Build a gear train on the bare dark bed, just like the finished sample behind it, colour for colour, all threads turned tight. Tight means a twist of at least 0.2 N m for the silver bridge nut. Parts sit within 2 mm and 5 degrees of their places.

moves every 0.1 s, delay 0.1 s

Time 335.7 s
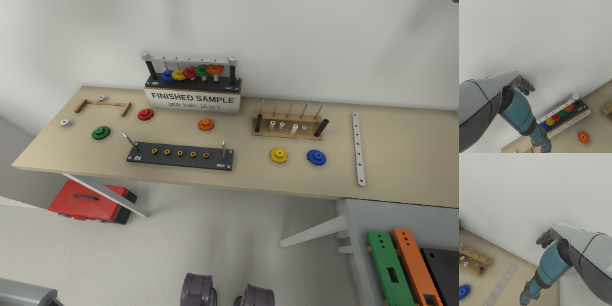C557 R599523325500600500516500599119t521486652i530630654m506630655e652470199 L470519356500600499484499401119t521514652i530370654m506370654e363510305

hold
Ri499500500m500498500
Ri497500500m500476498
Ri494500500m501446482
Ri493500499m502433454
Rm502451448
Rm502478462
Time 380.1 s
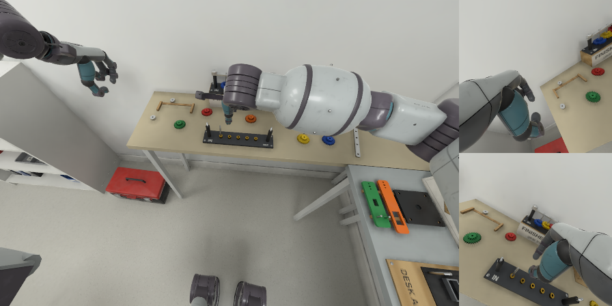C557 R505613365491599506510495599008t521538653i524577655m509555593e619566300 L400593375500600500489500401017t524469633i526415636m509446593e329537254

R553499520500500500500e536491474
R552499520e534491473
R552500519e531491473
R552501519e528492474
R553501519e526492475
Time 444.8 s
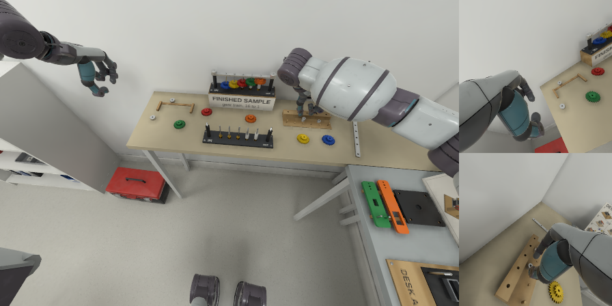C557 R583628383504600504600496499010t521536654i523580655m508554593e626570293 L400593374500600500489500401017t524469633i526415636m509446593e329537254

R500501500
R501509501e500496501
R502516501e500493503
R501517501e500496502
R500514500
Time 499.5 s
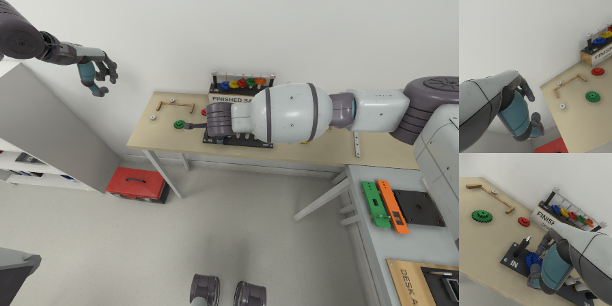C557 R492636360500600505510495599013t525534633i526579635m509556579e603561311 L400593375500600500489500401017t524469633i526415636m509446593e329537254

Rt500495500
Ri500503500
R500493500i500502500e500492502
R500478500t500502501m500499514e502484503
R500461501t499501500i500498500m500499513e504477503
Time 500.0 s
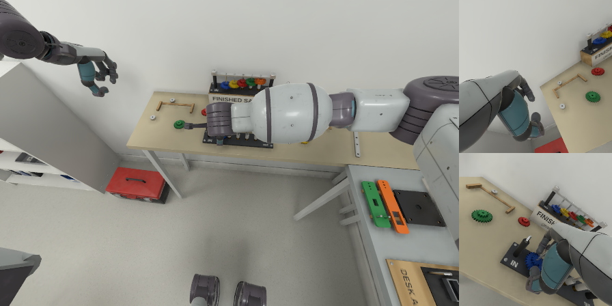C557 R492634360500600505510495599022t525528633i526585635m509556579e603558312 L400593374500600500489500401017t524469633i526415636m509446593e329537254

R502451500t500504499i501496499m500499508e506473502
R512451501t500502500i500500501m500500504e514471497
R528460499t500502500i500499500m500500501e528475488
R543476499i499502501m500500502e540482479
R553491499e545490472
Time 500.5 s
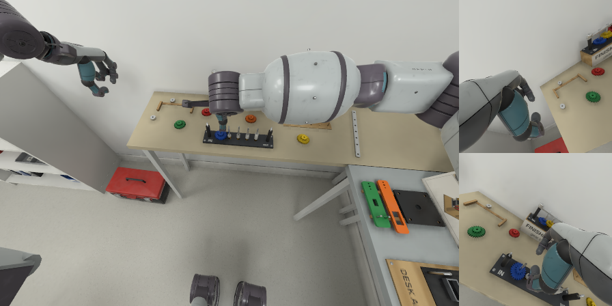C557 R500613360500600505510495599017t524532633i526583635m509554592e614546308 L400593375500600500489500401017t524469633i526415636m509446593e330537254

R557503498e547496467
R557507498e545498464
R556508498e543499462
R556508498e540500460
R556510497e539500458
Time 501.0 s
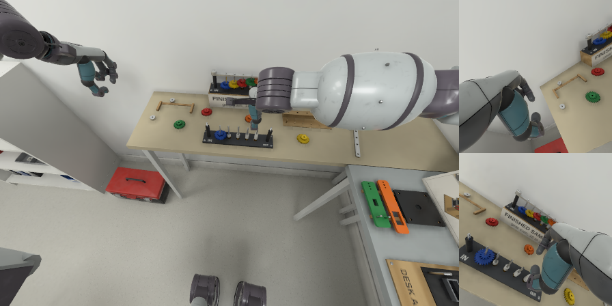C557 R531615358500600505510495599017t524532633i525584635m509554593e637544289 L400593375500600500489500401017t524469633i526415636m509446593e329537254

R556509497e536498457
R556509497e534497456
R556508498e531497456
R556510498e528498456
R556510498e525498456
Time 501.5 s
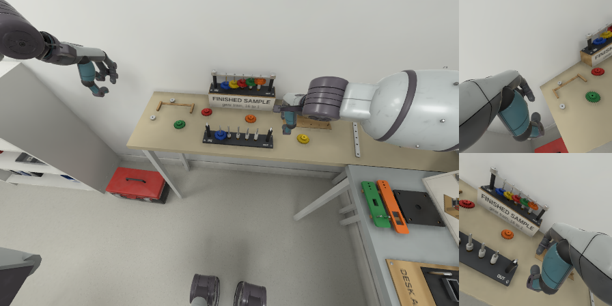C557 R557619357500600505510495599017t524532633i525585635m509554593e654543266 L400593374500600500489500401017t524469633i526415636m509446593e329536254

R552516498e520500461
R546525498
R534532498
R520532499
R509524499500500499500
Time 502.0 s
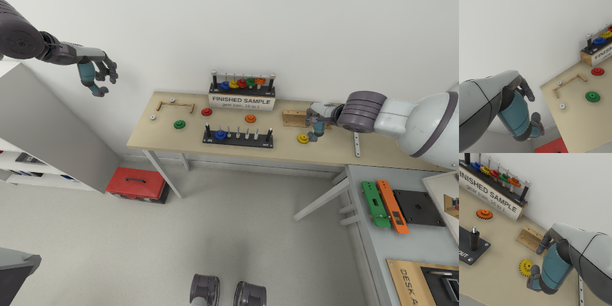C557 R580630356500600504510496599017t524532633i525585635m509554593e660546251 L400593375500600500489500401017t524469633i526415636m509446593e329537254

R502512500
hold
hold
hold
R494506503500498500500
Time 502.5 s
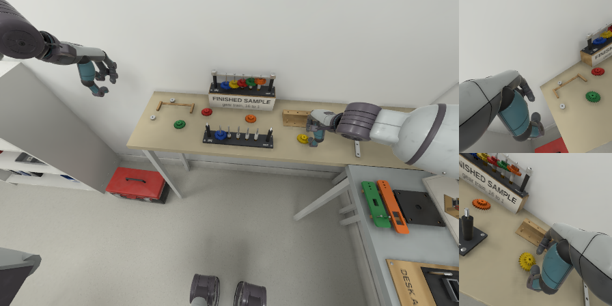C557 R581635356501600504510496599017t524532633i525585635m509554593e660548252 L400593375500600500489500401017t524469633i526415636m509446593e329537254

R489511506500497500500
R490514505e495504511
R496512502501499500500
R500508500
hold
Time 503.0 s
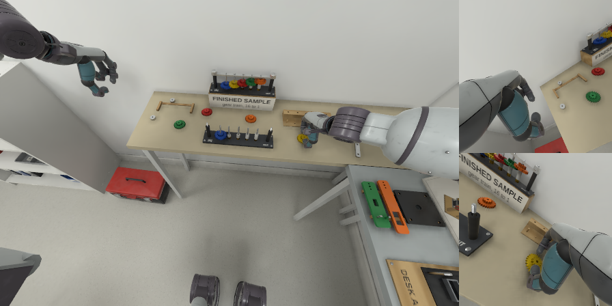C557 R578640358501600505506495600017t524532633i525585635m509554593e658550255 L400593374500600500489500401017t524469633i526415636m509446593e329537254

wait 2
Rt500501501i500498500
Rt500504501i501495500
hold
Rt500504500i501495500
Ri501495500
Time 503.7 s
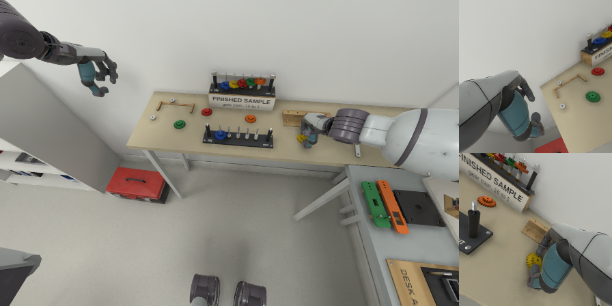C557 R578640358500600505506495600012t524535634i526580635m509554593e658550255 L400593375500600500489500401017t524469633i526415636m509446593e329537254

Rt500499499i500498499
Rt500504497i500495497m500500497
Rt501508496i501492495m500499496
Rt501510496i502492496
R500496500t501510496i502490496m500500496
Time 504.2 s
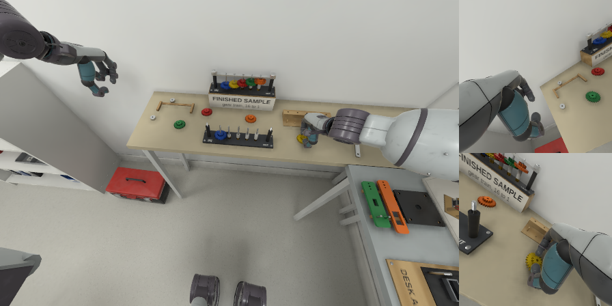C557 R578641358500600505506495600009t524536633i526578634m509554590e658550255 L400593375500600500489500401017t524469633i526415636m509446593e329537254

R500490500m500500496
R499482500m500500496
R498476500i501489496m500500496
R492466501m500500496e501485502
R484458501e498482508
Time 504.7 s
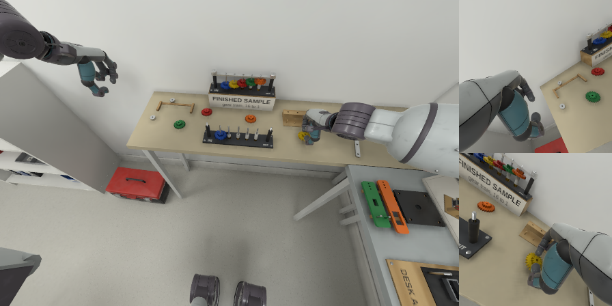C557 R577633358500600505507495600009t524536633i526578635m509554584e659546254 L400593375500600500489500401017t524469633i526415636m509446593e329537254

R469459501t501511496m500501497e493485518
R457467501499501500500e486490530
R447479501e479497540
R443487502t501512496i502489495m500501498e474500545
R441492502e470501547
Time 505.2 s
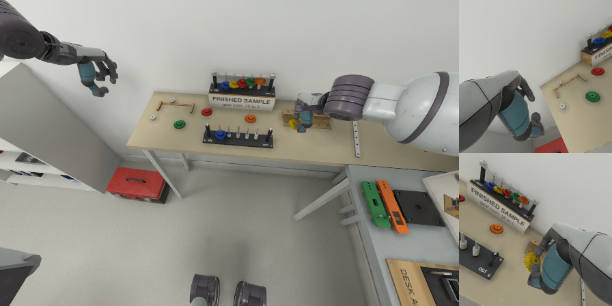C557 R555616358500600505507495600009t524536633i526577635m509555580e652542270 L400593375500600500489500401017t524469633i526415636m509446593e329537255

R442493501500501500500e466502547
R442493500e463501546
R441493500e460502545
R441493501500500500500e458503543
R442495501500501500500e455503541
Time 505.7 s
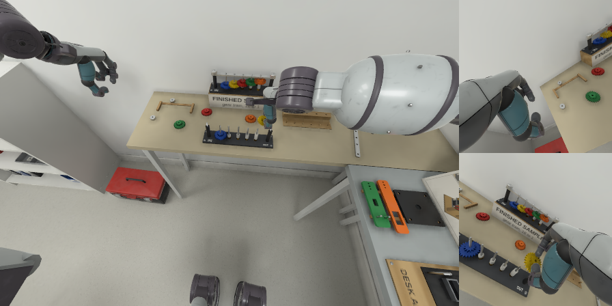C557 R525612359500600505509495600009t524537634i526577636m509555579e632543293 L400593374500600500489500401017t524469633i526415636m509446593e329537255

R444498501e453504538
R447502500e454506534
R459511500e464511524
R474517500e476513514
R489513500e488508506
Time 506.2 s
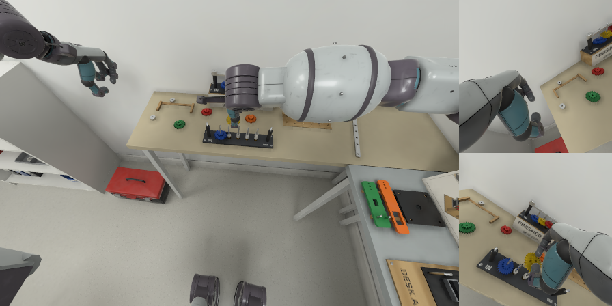C557 R503614359501600505510495599009t524537634i526577636m509555578e613547308 L400593374500600500489500401017t524469633i526415636m509446593e330537254

hold
R501500500
hold
R500501500
R499502501499499497500
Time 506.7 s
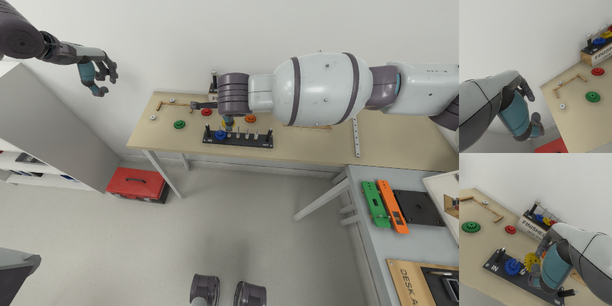C557 R501617359500600505509495599009t524537634i526577636m509555578e612548309 L400593375500600500489500401017t524469633i526415636m509446593e329537254

R499503501497497494500
R498504501497496493500
R499505501498497495500
R499504500499498497500
hold
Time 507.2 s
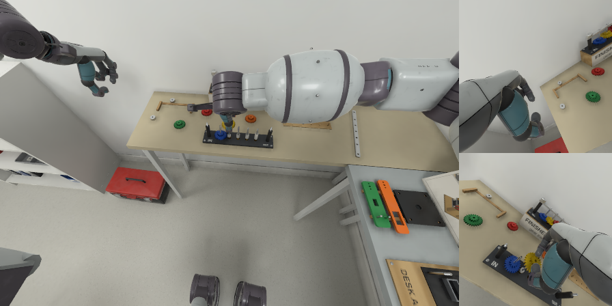C557 R501619359509600501505498600009t524537634i526577636m509555578e608546311 L400593374500600500489500401017t524469633i526415636m509446593e329537254

hold
hold
R500503501
R500506500
R500506500
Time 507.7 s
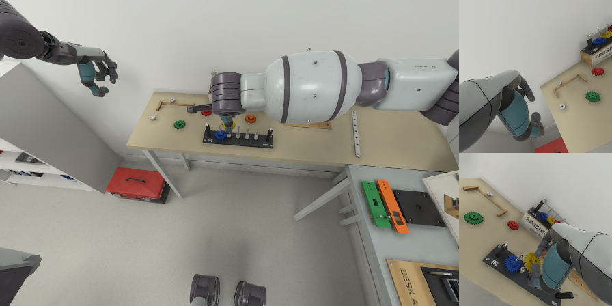C557 R501619359509600502504498600009t524537634i526577635m509555578e608547311 L400593375500600500489500401017t524469633i526415636m509446593e329537254

hold
hold
hold
R505493499e504493498
R511483499e511487495
R524481499e522486488
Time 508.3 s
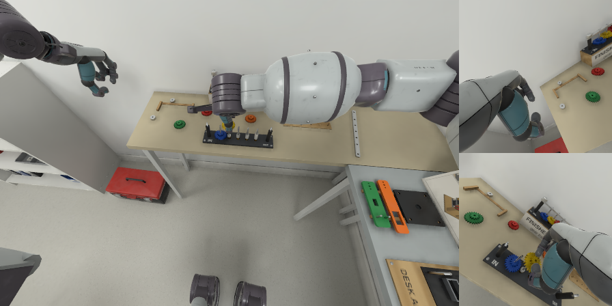C557 R502618359509600501504498600009t524537634i526577636m509555578e610545310 L400593375500600500489500401017t524469633i526415636m509446593e329537254

R534488497e531490482
R536494497e531494480
R528497498e525497483
R515498499e512497491
R505500500
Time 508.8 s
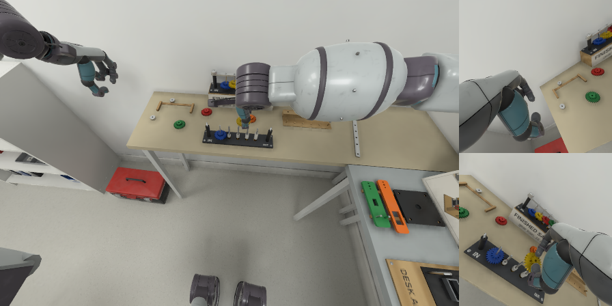C557 R516613358509600502504498600009t524537634i526577636m509555578e622542302 L400593375500600500489500401017t524469633i526415636m509446593e329537255

hold
hold
R488501500
R475502501
R466506501e470505520
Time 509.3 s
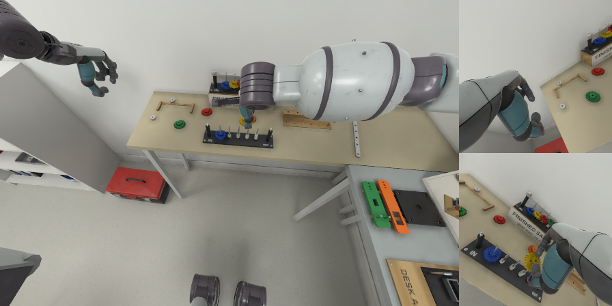C557 R514613358509600501504498600009t524537634i526577636m509555578e618542305 L400593375500600500489500401017t524469633i526415636m509446593e329537255

R466509502t503512495e469505519
R475512501
R486513500
R496509500
R499503500
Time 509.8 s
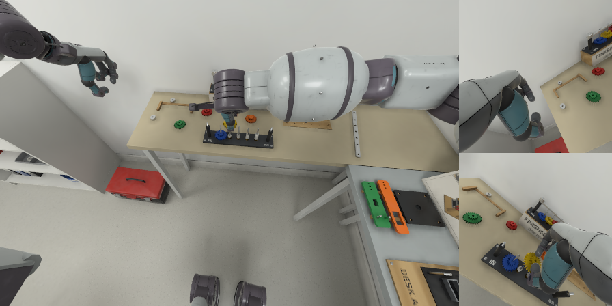C557 R502619359509600501504499600009t525537634i526577636m509555578e609546311 L400593375500600500489500401017t524469633i526415636m509446593e329537254

hold
hold
R500504500
R500507500
R501506500
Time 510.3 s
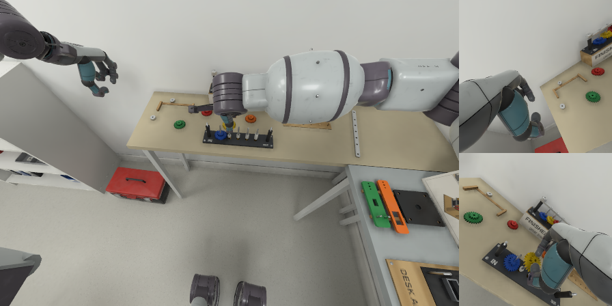C557 R502620359509600501504498600009t525537634i526577636m509555578e609547311 L400593375500600500489500401017t524469633i526415636m509446593e329537255

hold
R500501499
hold
hold
hold
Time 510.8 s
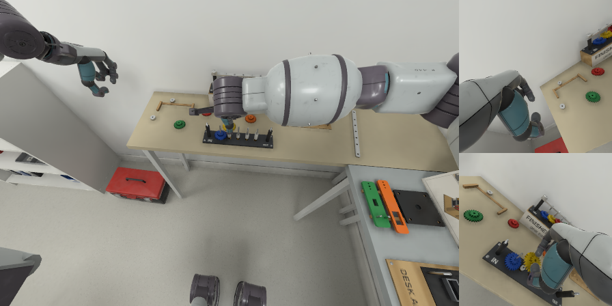C557 R502621359509600501504498600009t525537634i526577636m509555578e609548311 L400593375500600500489500401017t524469633i526415636m509446593e329537255

R500513500500499500500
R501525500500498500500e500511499
R501530499500498500500e499512499
R501524501
R500516500
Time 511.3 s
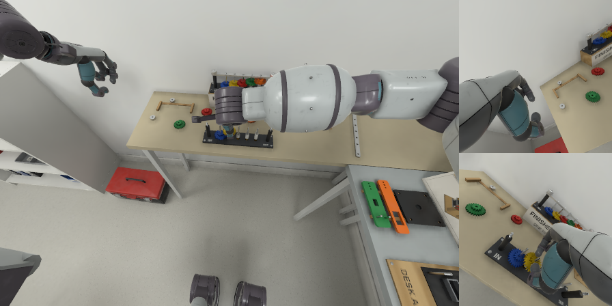C557 R502631359509600502502498600009t525537634i526577636m509555578e608552310 L400593375500600500489500401017t524469633i526415636m509446593e329537254

R499509499
hold
hold
hold
hold
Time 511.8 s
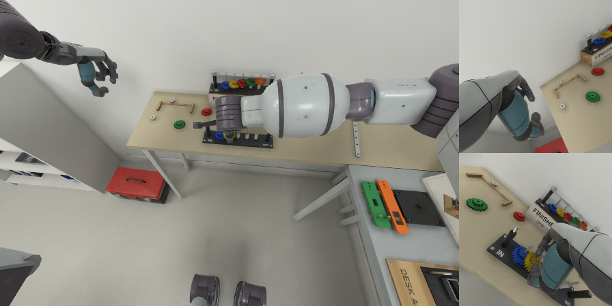C557 R502633359509600502502498600009t525537634i526577636m509555578e608554310 L400593375500600500489500401017t524469633i526415636m509446593e329537255

R501501501
hold
R501500501
hold
Rt500511495
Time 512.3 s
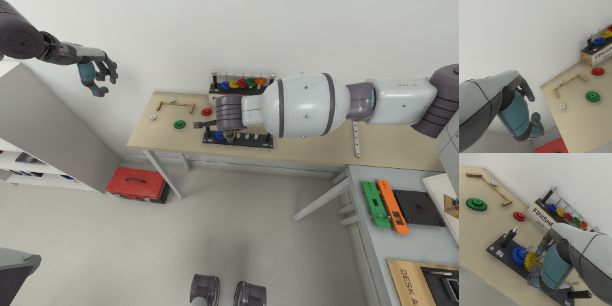C557 R502633359509600502502498600009t525537634i526577636m509555578e608554310 L400593375500600500489500401017t524469633i526415636m509446593e329537254

hold
Rt500509496i501492496 L502501501500499500500
Rt501503499i501497499 L513507504500496500500
Rt501500500i500501500 L527515508501492500500
Rt501499500 L539523512501488500500
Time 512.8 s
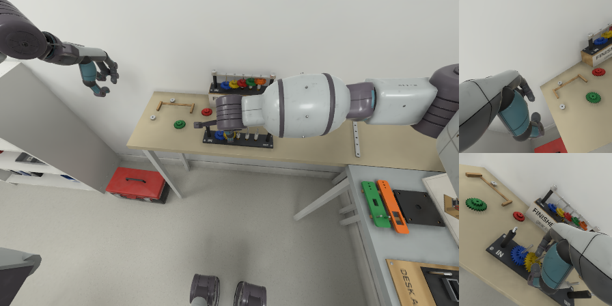C557 R502633359509600502502498600009t525536634i526577636m509555578e608554310 L403595376500600500493500400017t524469633i526415636m509446593e331540259

Rt500498500 L545526514501486500500
Ri500502500 L549527514501485500500
R500496500t500496500i500504500 L549527514501485501500
R500484500t500495500i499507500m500499504 L550528514501485501500e534538551
R502470500t499497500m500498508 L550529514501485501500e538536550
